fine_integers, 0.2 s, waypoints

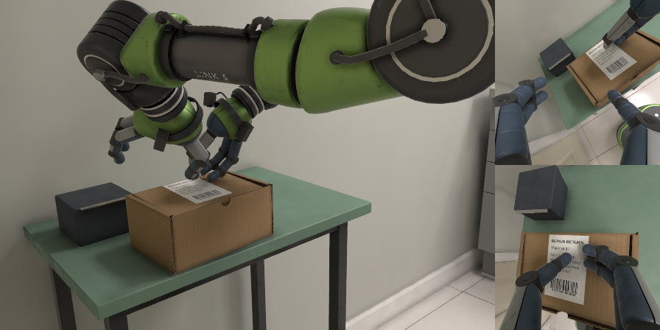R 495 -1 123, 48 22 -85, 4 -97 -23, 16, tips 0 -17 145, 12 16 146, -12 16 145. L 426 152 190, 69 -29 -67, -64 -67 -37, 90, tips 0 54 145, 12 -53 147, -12 -53 146. Base. Camera -166 586 387, 66 -70 -28, -74 -67 -4
49514,-60,12268,-28129,308,-7224,1591,0,-1723,14539,1152,1572,14642,-1151,1585,14509,42570,15203,18993,-25300,12536,-12537,9011,0,5433,14526,1151,-5301,14692,-1151,-5275,14648,0,0,0

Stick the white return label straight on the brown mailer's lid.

46819,-1296,11790,-27418,-393,-8481,1856,0,-1759,14462,1152,1529,14671,-1151,2125,14749,42588,15200,18940,-25295,12546,-12528,9058,0,5436,14603,1151,-5338,14688,-1152,-5317,14706,46,18,9
